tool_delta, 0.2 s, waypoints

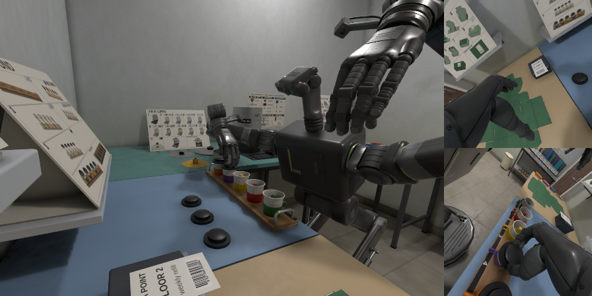R 39 233 794, 2 100 -1, 41 -2 -91, 41, tips 15 15 124, 24 71 126, 7 71 125, -10 42 56, -22 42 51. L 202 23 315, -1 100 0, 82 0 57, 96, tips 15 12 123, 21 -106 124, 4 -106 125, -13 -107 122, -28 -104 102. Base. Camera 327, 1 21 98, 100 -3 0

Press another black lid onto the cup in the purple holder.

R500500499500499500504t500497500i500502500m500502500r500499501l501500500 L500500500499499500500 B500500500
